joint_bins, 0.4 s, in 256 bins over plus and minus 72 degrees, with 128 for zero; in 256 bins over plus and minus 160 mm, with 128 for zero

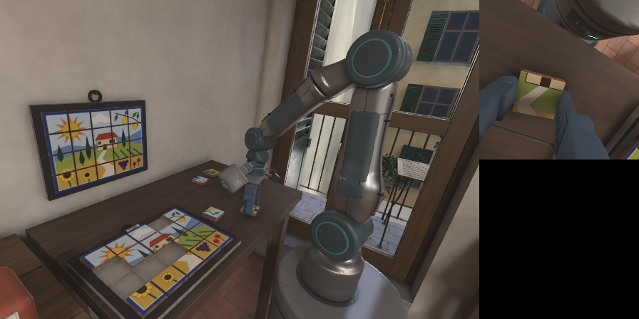R joints 15 -2 139 9 46 -30, 326 -49 886, -2 12 -99, -16 98 12, 54. Torso joints 46. Base. Camera 27 610 1332, 44 -83 -35, -86 -50 10

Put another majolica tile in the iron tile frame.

122 124 125 127 136 120 142 128 128 128 128
